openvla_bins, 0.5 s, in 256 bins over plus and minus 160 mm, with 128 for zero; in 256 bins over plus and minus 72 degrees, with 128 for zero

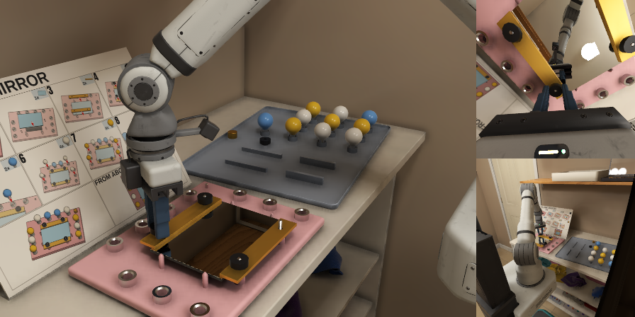R -123 102 772, 0 91 41, 47 36 -81, 25. Base. Camera 475, 0 -91 -41

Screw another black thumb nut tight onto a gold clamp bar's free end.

128 128 128 128 140 134 93 128 128 128
